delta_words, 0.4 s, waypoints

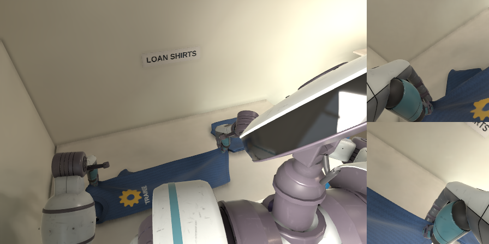R 178 743 746, 0 100 -3, -33 3 94, 0, tips 20 50 151, 25 70 154, 5 69 153. L -363 742 560, 1 100 -3, 33 -4 -94, 0, tips 20 -53 151, 25 -71 154, 5 -67 153. Base. Camera 959, 0 62 79, 100 1 0

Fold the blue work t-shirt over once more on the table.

R left 14 down 34 away 41 tipnear 4 tipright 2t506531485i504476490m501490495 L left 15 down 35 away 41 tipnear 4 tipright 2t506469485i503524489m502509496 B500500500
